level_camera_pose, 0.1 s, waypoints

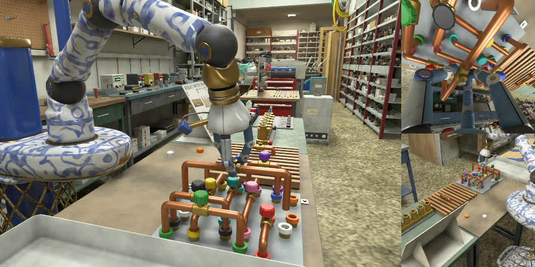R 73 212 578, 18 96 23, 26 -27 93, 11, tips 0 -30 146, 5 2 145, -5 2 145. Base. Camera 338, 0 24 97, 100 1 0
R518553395518596523526473593011t500500500i500500500m500500500 B500500500

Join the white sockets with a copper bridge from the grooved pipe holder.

R517557392518596522527473593019t500521492i476487480m524487481
